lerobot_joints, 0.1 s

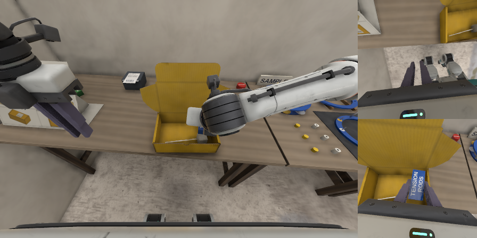R joints 102 28 -103 131 58 -92 113, 445 -101 895, 60 -10 -79, -15 -99 1, 44. L joints 137 62 -112 126 119 -94 60, 328 254 996, 0 0 -100, 0 -100 0, 17. Torso joints 285. Base. Head 0 49. Camera 148 0 1251, 66 0 -75, 0 -100 0
{"right_j1.pos": 101.6, "right_j2.pos": 27.7, "right_j3.pos": -102.6, "right_j4.pos": 130.5, "right_j5.pos": 58.5, "right_j6.pos": -92.4, "right_j7.pos": 112.7, "right_grip.pos": 35, "left_j1.pos": 136.9, "left_j2.pos": 61.5, "left_j3.pos": -112.4, "left_j4.pos": 125.6, "left_j5.pos": 118.7, "left_j6.pos": -94.2, "left_j7.pos": 60.5, "left_grip.pos": 14, "t1.pos": 285.4, "forward.pos": 0.0, "left.pos": 0.0, "turn_left.pos": 0.0, "pan.pos": 0.0, "tilt.pos": 48.9}

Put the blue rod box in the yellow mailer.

{"right_j1.pos": 101.4, "right_j2.pos": 19.4, "right_j3.pos": -101.5, "right_j4.pos": 123.8, "right_j5.pos": 59.0, "right_j6.pos": -90.8, "right_j7.pos": 111.5, "right_grip.pos": 32, "left_j1.pos": 137.0, "left_j2.pos": 61.6, "left_j3.pos": -112.3, "left_j4.pos": 125.5, "left_j5.pos": 118.9, "left_j6.pos": -94.3, "left_j7.pos": 60.4, "left_grip.pos": 14, "t1.pos": 284.5, "forward.pos": -0.1, "left.pos": 0.0, "turn_left.pos": 0.0, "pan.pos": 0.0, "tilt.pos": 48.9}
